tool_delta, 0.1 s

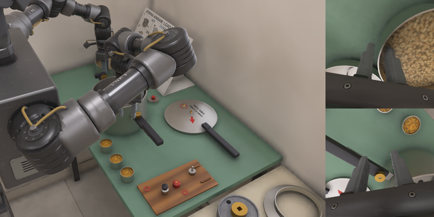R -99 791 960, 0 100 0, -99 0 16, 35. L -253 936 1482, 0 100 0, 24 0 97, 18. Base. Camera 988, 2 62 78, 100 -3 0

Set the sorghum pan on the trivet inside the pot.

R500500500 L500500500500500500482 B500500500
